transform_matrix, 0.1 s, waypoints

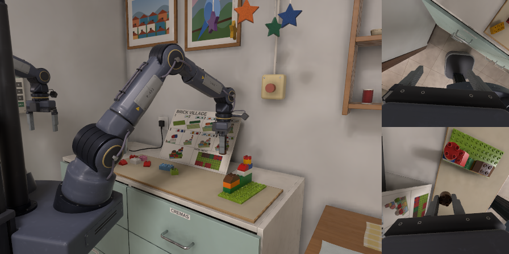R 459 -518 136, 0 0 -100, -100 8 0, 30. L 358 259 213, 0 0 -100, 0 -100 0, 110. Base. Camera -544 -595 400, 96 21 -17, 21 -98 0
right matrix: -0.084 -0.996 -0.002 0.459 -0.996 0.084 0.004 -0.518 -0.003 0.003 -1.000 0.136; gripper: 0.030
left matrix: 1.000 0.000 -0.002 0.358 0.000 -1.000 0.001 0.259 -0.002 -0.001 -1.000 0.213; gripper: 0.110
base: 0.000 0.000 0.000

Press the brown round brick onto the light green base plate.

right matrix: -0.038 -0.999 -0.002 0.425 -0.999 0.038 -0.004 -0.588 0.004 0.002 -1.000 0.165; gripper: 0.000
left matrix: 1.000 0.000 -0.001 0.358 0.000 -1.000 0.001 0.260 -0.001 -0.001 -1.000 0.213
base: 0.000 0.000 0.001
